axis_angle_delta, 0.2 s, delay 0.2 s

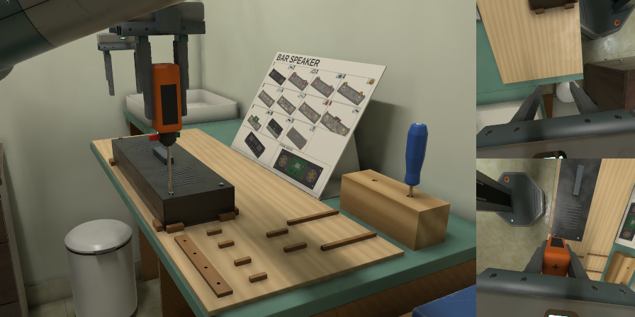R 406 -220 1019, 0 0 -100, 99 -14 0, 42. L 574 411 952, 0 -1 -100, -99 14 0, 70. Base. Camera 97 -878 1167, 54 78 -31, 82 -57 -1

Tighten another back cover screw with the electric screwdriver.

right position: 0.0 0.0 -0.6; rotation: 0.97 -0.23 -0.04 0.2; gripper: 2.5
left position: 0.0 0.0 0.0; rotation: 0.97 0.24 0.02 0.1
base: 0.0 0.0 0.0
